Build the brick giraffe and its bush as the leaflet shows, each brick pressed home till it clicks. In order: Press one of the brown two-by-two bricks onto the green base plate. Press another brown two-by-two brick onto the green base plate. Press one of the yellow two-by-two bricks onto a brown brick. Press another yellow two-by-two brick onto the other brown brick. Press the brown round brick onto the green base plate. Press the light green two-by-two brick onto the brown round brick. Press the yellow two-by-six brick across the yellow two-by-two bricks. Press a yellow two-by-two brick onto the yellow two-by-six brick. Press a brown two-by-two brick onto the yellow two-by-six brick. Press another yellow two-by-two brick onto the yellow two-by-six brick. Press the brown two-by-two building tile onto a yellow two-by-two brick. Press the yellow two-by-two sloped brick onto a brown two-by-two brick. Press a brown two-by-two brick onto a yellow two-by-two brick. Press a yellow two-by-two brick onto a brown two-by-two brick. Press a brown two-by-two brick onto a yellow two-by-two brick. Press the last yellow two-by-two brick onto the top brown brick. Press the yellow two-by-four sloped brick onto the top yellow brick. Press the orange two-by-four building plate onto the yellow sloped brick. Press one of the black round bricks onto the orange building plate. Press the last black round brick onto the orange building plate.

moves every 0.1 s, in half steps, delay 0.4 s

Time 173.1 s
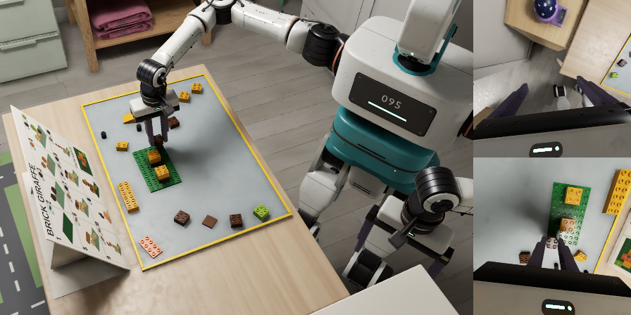C551 R461792497501600500410501456030e504710556 L596733370500600500418500558128e669684374

R500520500
R500522500
R500528500
hold
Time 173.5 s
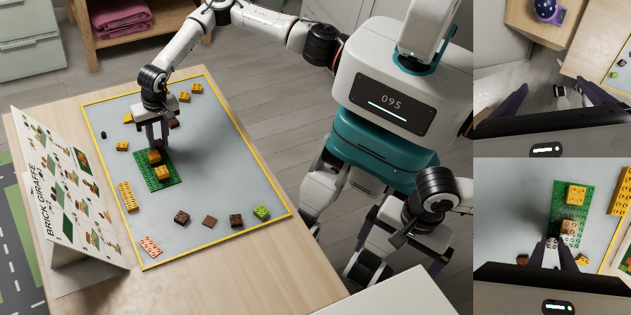C551 R462796497501600501411501455030e504710555 L596733369500600500418500558128e669684374

hold
R500524500
R500524500500500500500
hold
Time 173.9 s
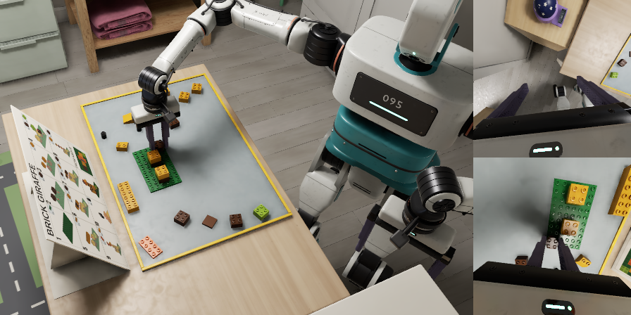C551 R462797497500600500411500455030e504710555 L596733370500600500418500558128e669684374

hold
R500512500
R500502500499500498512
R500500500
R500498500
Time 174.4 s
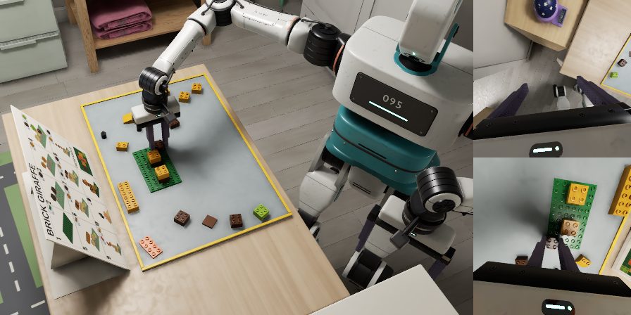C551 R462797497500600501411500455030e504710555 L596733370500600500418500558128e669684374

hold
hold
hold
hold
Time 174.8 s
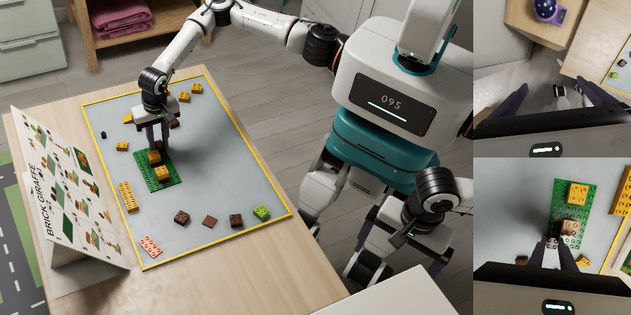C551 R462797497500600501411501455030e504710555 L596734369500600500418500558128e669684374

hold
R500484500
R503464497500502500500
R510444493500506500500
R522434483500510500500
R544444467500520500500
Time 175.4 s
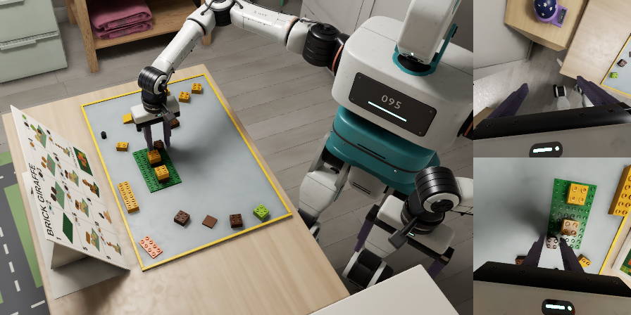C551 R462797497501600500411501455042e504710555 L596733369500600500418500558128e669684374

R563464453500530500500
R575486445500536500500
R581502444500538500500
R580512442499538498500
